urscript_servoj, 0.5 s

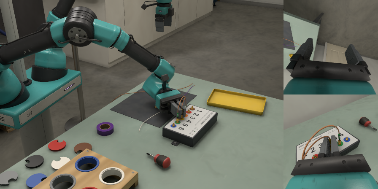R joints -20 67 71 60 -73 129, 817 -84 62, 80 -59 -12, -60 -80 0, 7. L joints 8 17 105 -24 57 5, 534 441 201, 0 0 -100, 0 100 0, 94. Camera 1147 -1066 684, -39 79 -47, 90 43 -2
servoj([-0.3478, 1.1764, 1.2449, 1.0554, -1.2788, 2.2503]) # right
rq_move(236) # right
servoj([0.1398, 0.2997, 1.8281, -0.4140, 1.0034, 0.0829]) # left
rq_move(0) # left

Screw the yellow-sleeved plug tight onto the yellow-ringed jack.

servoj([-0.3480, 1.1765, 1.2446, 1.0555, -1.2779, 2.2497]) # right
rq_move(195) # right
